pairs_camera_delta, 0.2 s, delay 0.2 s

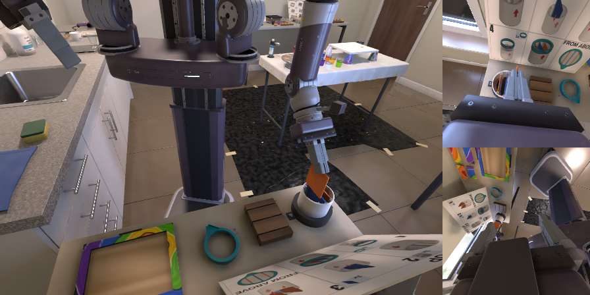R -298 -171 428, 40 75 53, -55 -27 79, 94. L 251 53 548, 20 98 -8, -96 18 -22, 1. Base. Camera 567, 1 -78 -63

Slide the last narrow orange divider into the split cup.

R: position x=+0 y=+0 z=+0 | L: position x=+0 y=+13 z=+9 grip=-1 | base forward=+0 left=+0 turn_left=+0.0
